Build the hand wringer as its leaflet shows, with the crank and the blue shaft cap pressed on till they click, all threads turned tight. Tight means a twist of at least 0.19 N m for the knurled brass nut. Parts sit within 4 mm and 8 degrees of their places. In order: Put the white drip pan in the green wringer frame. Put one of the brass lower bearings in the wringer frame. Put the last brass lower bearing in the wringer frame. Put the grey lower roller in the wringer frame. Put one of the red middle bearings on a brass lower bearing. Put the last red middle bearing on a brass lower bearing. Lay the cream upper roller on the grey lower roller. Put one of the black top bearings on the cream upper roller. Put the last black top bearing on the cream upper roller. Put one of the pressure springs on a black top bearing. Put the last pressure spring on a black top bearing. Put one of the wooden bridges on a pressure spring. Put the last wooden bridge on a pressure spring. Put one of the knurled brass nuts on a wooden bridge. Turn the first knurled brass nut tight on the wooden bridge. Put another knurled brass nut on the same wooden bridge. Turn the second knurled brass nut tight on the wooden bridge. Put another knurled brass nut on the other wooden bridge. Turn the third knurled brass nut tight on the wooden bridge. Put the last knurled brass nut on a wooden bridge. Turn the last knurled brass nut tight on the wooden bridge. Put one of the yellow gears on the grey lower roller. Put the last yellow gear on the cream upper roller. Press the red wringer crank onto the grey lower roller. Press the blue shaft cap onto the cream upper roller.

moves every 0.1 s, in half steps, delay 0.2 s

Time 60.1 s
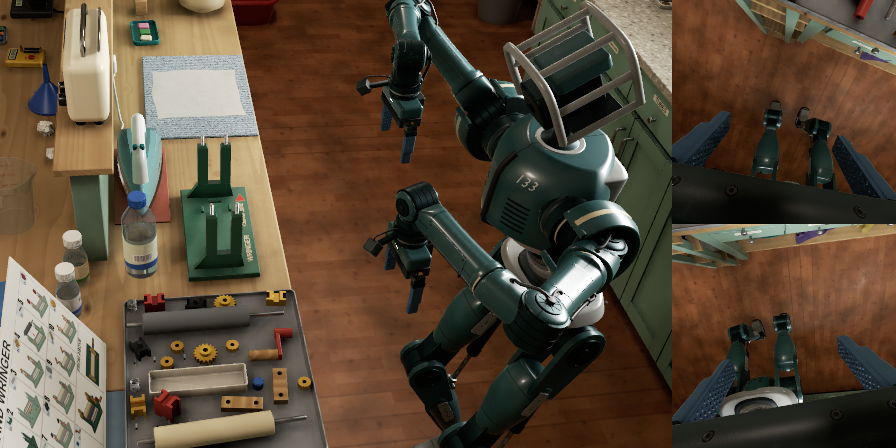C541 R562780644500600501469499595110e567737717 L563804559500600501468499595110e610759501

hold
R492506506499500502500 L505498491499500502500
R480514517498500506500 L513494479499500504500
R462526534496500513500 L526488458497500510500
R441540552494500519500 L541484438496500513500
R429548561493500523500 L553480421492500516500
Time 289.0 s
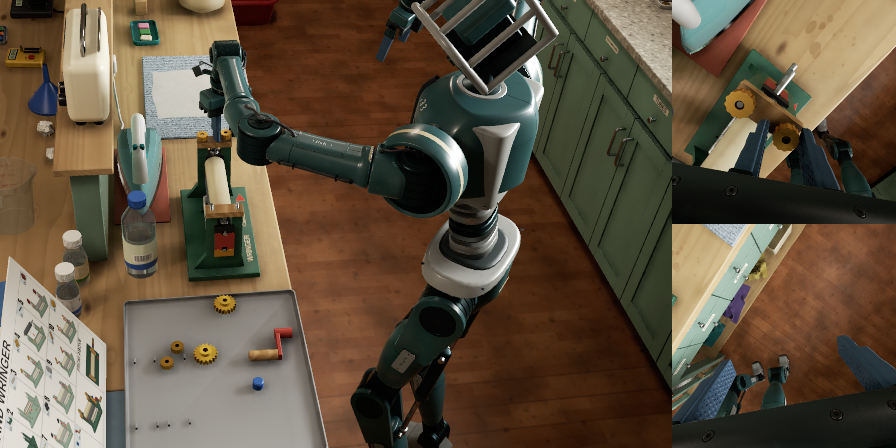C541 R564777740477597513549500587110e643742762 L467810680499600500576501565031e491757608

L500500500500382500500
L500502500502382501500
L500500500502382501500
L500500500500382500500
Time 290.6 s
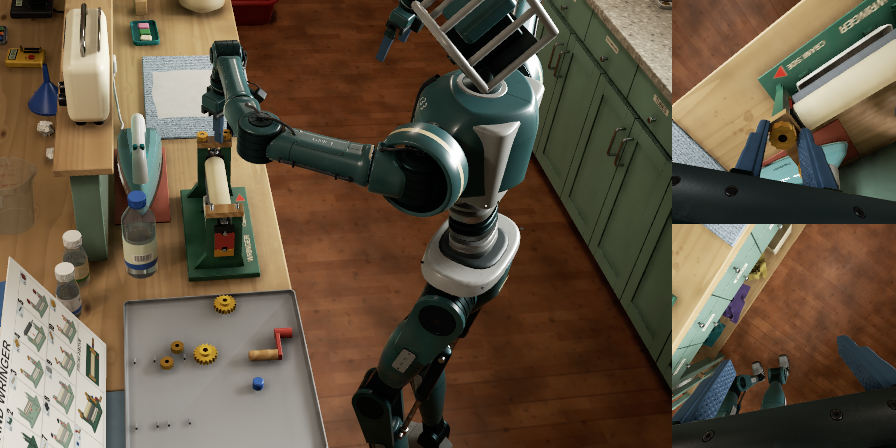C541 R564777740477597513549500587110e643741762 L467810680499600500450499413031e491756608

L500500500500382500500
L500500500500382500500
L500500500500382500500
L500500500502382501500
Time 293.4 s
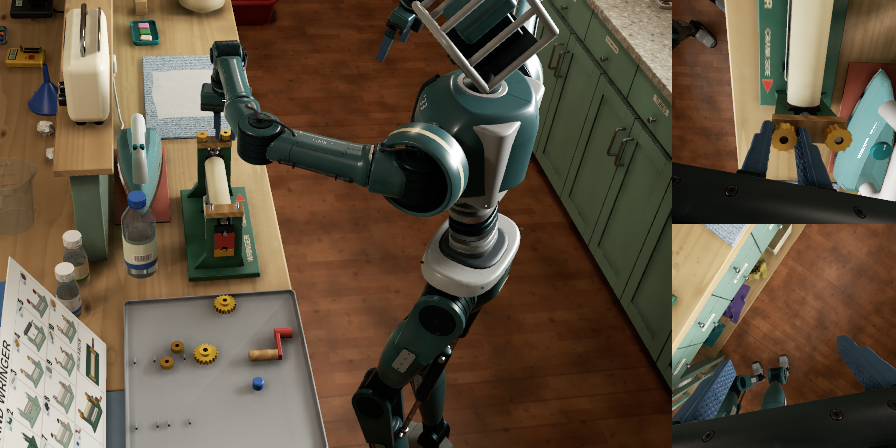C541 R564777740477597513549500587110e643741762 L467810680500600500400500509024e491757608

L498500499500618500500
L498500499500618500500
L498500499499618502500
L498500499497618501500
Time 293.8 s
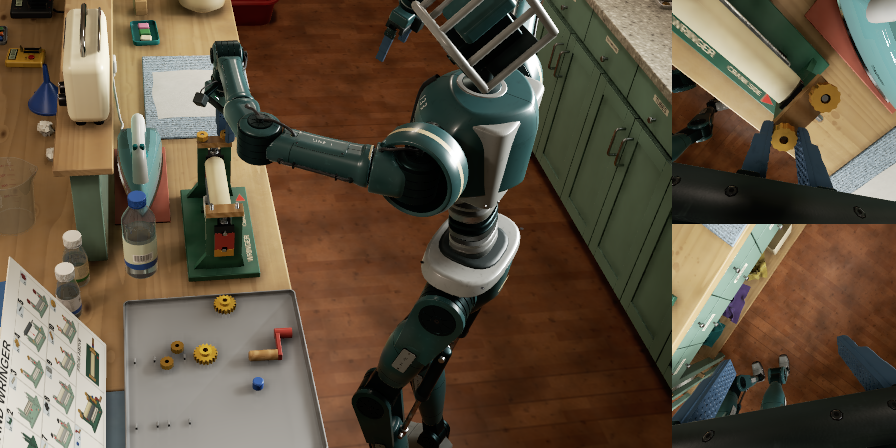C541 R564777740477597513549500587110e643741762 L467810680500600500444500583024e491757608

L498500499498618499500
L498500499498618499500
L498500499497618501500
L498500499499602502510
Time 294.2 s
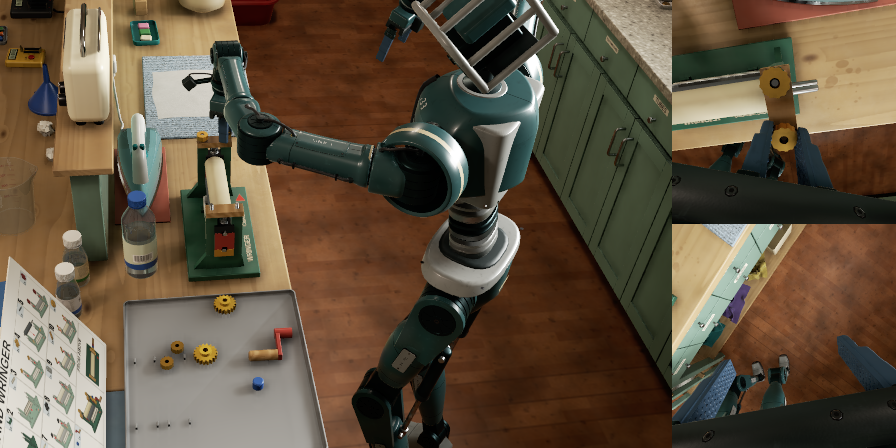C541 R564777740477597513549500587110e643741762 L467810680499600500528500596024e491757608

L498500499499520502507
L498500499500432500500
L500500500500392500500
L502500501500382500500
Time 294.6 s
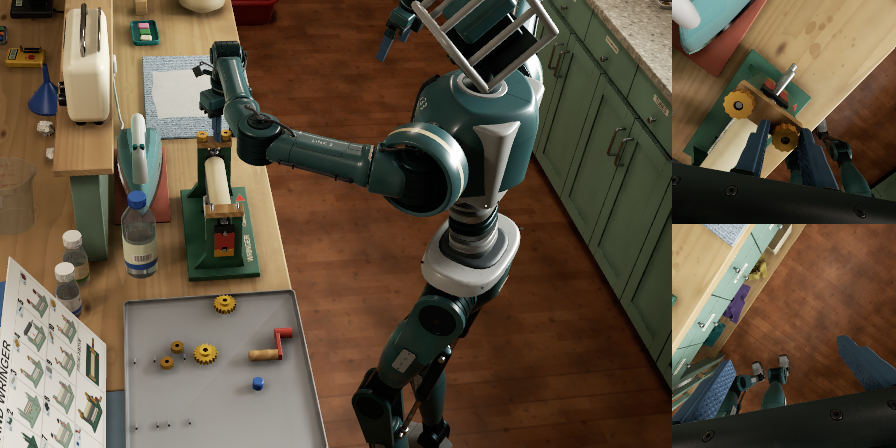C541 R564777740477597513549500587110e643741762 L467810680499600500576501565031e491757608

L502500501500382500500e501492503
L500500500500382500500
L500498500502382501500
L500498500502382501500
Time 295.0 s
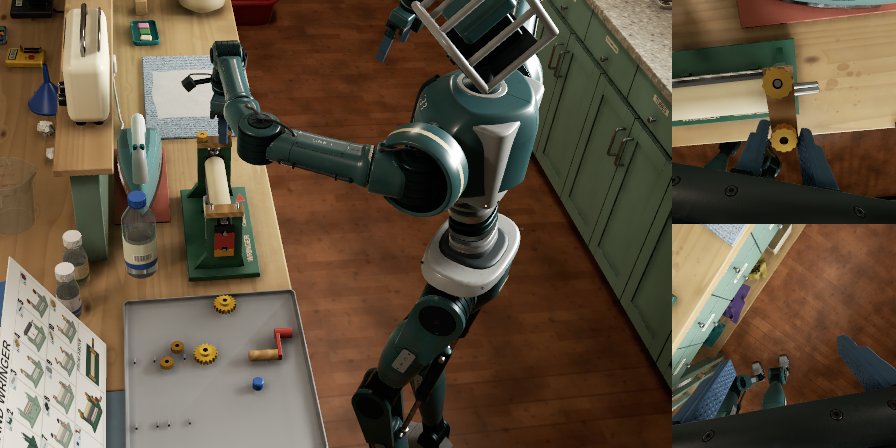C541 R564778740477597513549500587110e643742762 L467810680499600500502500600031e491756608

L500500500502382501500
L500502500500382500500
L500502500500382500500
L500500500502384501500
